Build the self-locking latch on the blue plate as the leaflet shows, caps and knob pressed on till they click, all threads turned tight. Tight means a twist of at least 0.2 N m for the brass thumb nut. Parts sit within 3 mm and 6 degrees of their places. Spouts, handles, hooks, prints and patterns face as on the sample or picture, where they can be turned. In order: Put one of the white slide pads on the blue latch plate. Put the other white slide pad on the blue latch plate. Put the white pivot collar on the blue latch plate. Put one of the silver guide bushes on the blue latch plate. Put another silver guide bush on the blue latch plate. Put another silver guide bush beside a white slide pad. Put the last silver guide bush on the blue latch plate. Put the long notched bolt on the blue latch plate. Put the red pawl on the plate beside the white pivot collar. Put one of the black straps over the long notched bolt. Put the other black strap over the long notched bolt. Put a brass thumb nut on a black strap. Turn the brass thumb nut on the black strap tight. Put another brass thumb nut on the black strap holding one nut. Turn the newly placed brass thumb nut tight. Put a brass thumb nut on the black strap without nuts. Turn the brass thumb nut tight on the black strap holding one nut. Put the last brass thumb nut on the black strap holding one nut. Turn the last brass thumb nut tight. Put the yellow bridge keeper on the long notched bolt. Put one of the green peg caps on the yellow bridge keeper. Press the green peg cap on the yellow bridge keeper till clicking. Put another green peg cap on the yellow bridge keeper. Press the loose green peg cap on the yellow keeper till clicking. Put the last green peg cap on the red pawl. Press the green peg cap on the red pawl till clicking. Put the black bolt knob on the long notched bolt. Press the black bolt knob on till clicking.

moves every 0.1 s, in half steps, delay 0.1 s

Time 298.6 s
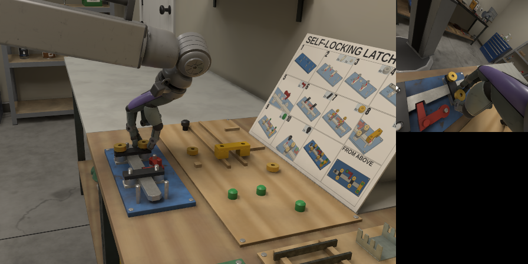C520 R471585455500600499428501569019t514530622i524564622m507565622r492529569l484530560e469529431

R497498500501618499500t502511497r500499496l500500498
R497498500501618499500r500500496
R497498500501618499500l500501499
R499498499501618499500r500500497l500501499
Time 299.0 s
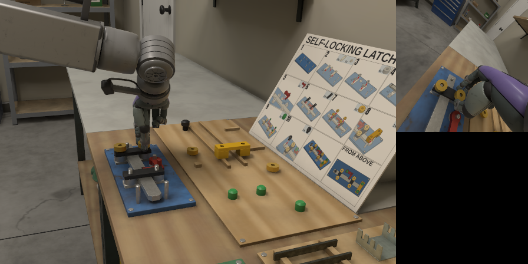C520 R470585455499600499499501600019t515530622i524564623m506564623r492528566l483530558e451528421

R499498499500618497500
R499498499500618497500
R499498499498610496500
R497496500498604496500
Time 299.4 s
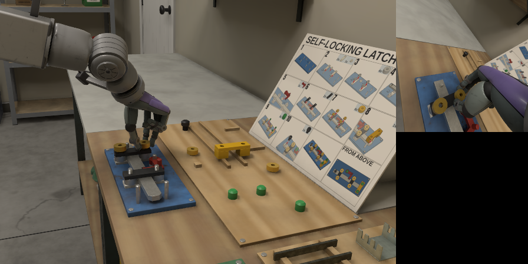C520 R471585455498600500569501572019t515530622i524564623m506564623r492528565l483531557e432528424

R497498500498600496500
R497498500499598499500t500510497i499494499r500501498
R500498500499600499500
R500498500499606499500
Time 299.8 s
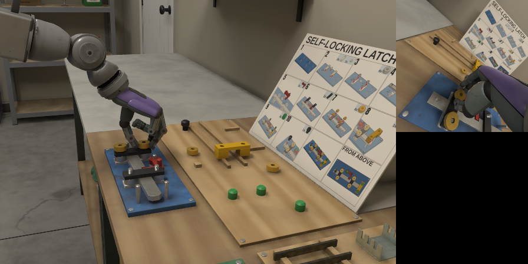C520 R470585455498600501599502514019t514531621i524564623m506565623r492529564l483531556e422527436

R500498500497614497500
R500496497496618499500
R500496497496620499500
R500496497497620500500
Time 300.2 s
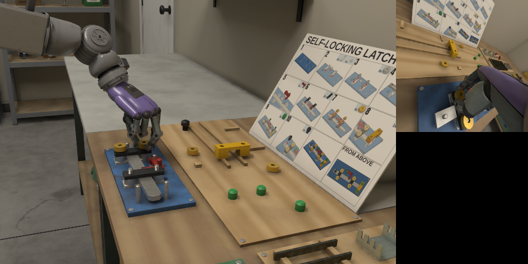C520 R471585455500600501586501449019t514531622i524564623m506565623r492529564l483531556e423528449

R500498497497620500500
R500498497499618501500
R499496499497618503500
R499496499499618501500
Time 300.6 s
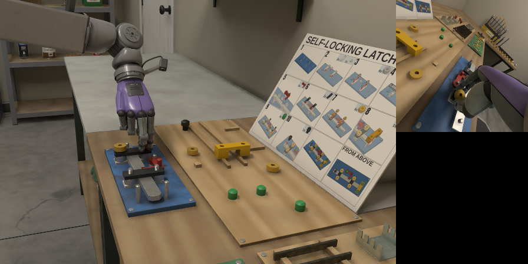C520 R471585455501600501524501403019t514530622i524564623m506564623r492529564l483531556e437528465

R500496497499614501500
R500496497499604501500
R499496499500588503500t501508498i499496499m500496499
R499496499501562501500t500502500i500499500m500499500r500500499
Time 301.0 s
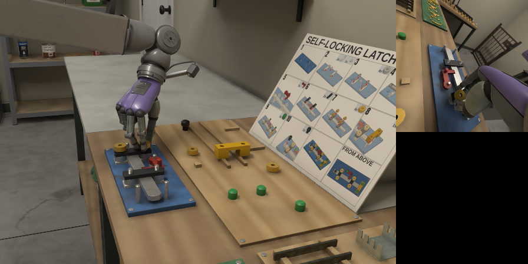C520 R471585455500600500447500415019t514530622i524564623m506564623r492529564l483531556e461529467

R497496497501540501500t500499500i500501500m500501500r500500501
R497496497500518500500r499500500
R499498499i500501500m500501500r500500499
Rt501500500i500501500m500502500r500500499
